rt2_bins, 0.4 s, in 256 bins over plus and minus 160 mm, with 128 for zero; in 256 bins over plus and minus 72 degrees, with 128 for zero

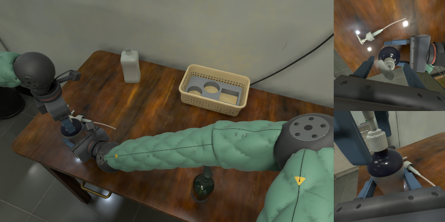R 481 422 58, 0 95 -31, 100 0 0, 64. L 481 422 147, 1 0 -100, -32 -95 0, 76. Base. Camera 346 -75 722, 49 36 -79, 60 -80 0

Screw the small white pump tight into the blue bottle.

0 128 128 128 128 128 128 121 129 128 128 128 128 206 79 128 128 128
